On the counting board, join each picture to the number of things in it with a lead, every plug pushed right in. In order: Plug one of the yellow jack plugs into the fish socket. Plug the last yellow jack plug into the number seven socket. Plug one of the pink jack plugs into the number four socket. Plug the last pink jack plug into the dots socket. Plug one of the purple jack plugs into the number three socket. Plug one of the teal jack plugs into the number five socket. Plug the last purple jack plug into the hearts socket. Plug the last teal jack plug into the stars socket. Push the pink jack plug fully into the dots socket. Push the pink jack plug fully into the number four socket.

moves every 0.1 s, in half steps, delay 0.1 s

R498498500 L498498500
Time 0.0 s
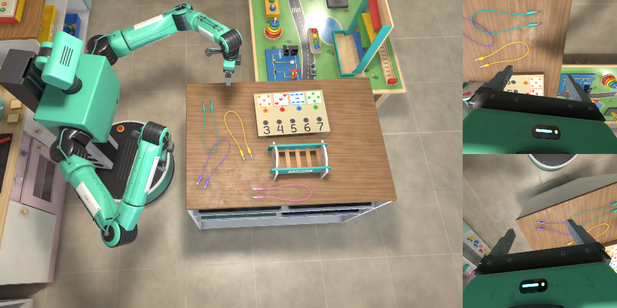C570 R440807364500600500515500599110e404792288 L506810463501600500515500599110e454795529

R498496500 L498494500
R498488500e502492502 L498486500e502490496
R498476500e502478502 L498476500e502478498
R496464502e502468500 L496466500e502468498
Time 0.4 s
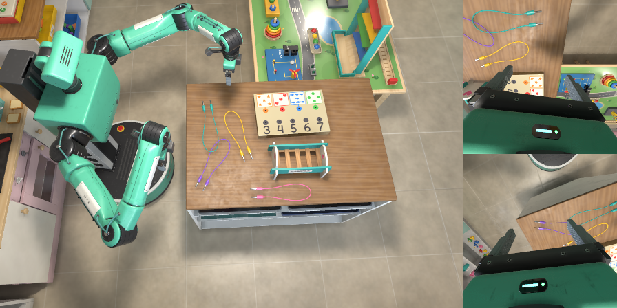C570 R440804364500600500515500599110e404790288 L507808463500600500515500599110e454793529

R496458502e502460500 L496456500e502458498
R498450500e502454502 L498448502e502452496
R498440500e502450504 L498440500e501448494
R498448500e502458504 L498450500e501458494
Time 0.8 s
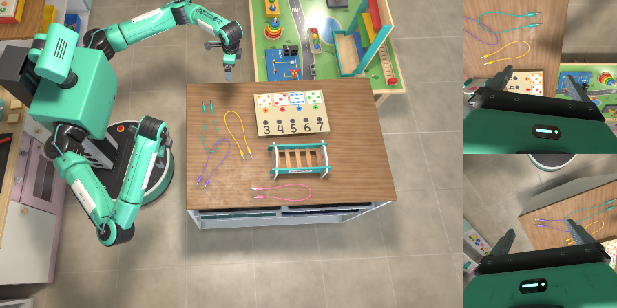C570 R440793364500600500515500599110e404779289 L506797463500600500515500599110e454782529

R498464500e502468502 L498464500e502468496
R498466500e502468502 L498466500e502468496
R498464502e502468502 L498464500e502468496
R496466502e502472502 L496466502e504470498
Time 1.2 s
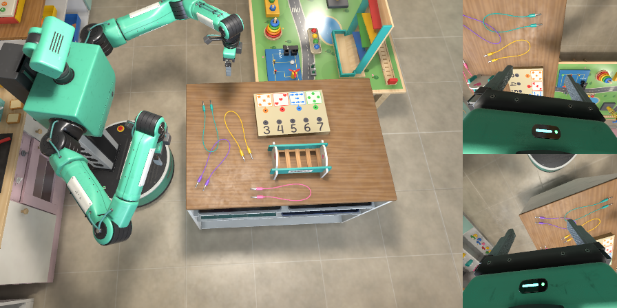C570 R440785364500600500515500599110e404772289 L507789463500600500515500599110e454775529

R496464500e502466500 L496464502e502466498
R498454500e502458500 L498454500e502456496
R498452500e502456502 L498452500e502454496
R498456500e502458502 L496454500e502458496
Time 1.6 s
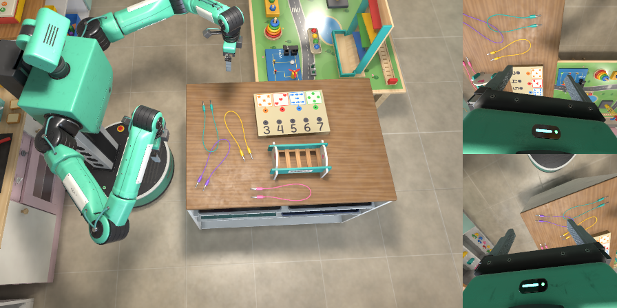C570 R440776364500600500515500599110e404763289 L506780463500600500515500599110e454766529

R498458500e502460502 L496458500e502460496
R498458502e502462502 L498458500e502460496
R498460502e502464502 L498460500e502462496
R498462500e502466502 L498462500e502466496
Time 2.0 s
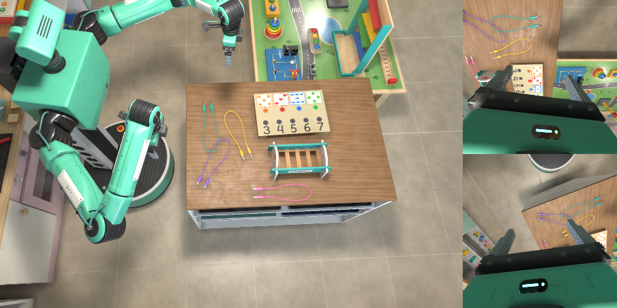C570 R440768365500600500515500599110e404754289 L506772463500600500515500599110e454757529

R496462500e502466500 L498462500e502466496
R496458500e502462500 L498458500e502460496
R498460500e502460500 L496458502e502458498
R498468500e500464498 L496466502e500462500
